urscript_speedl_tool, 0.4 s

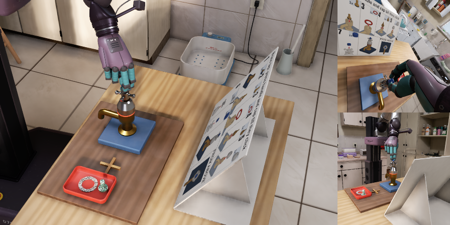R -103 743 913, 0 100 0, 44 1 -90, 10, tips 16 36 123, 24 61 125, 6 59 125, -10 42 56, -22 41 51. Camera 946, 1 68 73, 100 -2 0

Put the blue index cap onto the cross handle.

speedl(in_tool([0.002, 0.001, 0.016, 0.00, 0.00, 0.00]), a=5)
rq_move(255)
set_thumb([0.000, 0.000, 0.000])
set_index([0.000, 0.000, 0.000])
set_middle([0.000, 0.000, 0.000])
set_ring([0.000, 0.000, 0.000])
set_little([0.000, 0.000, 0.000])
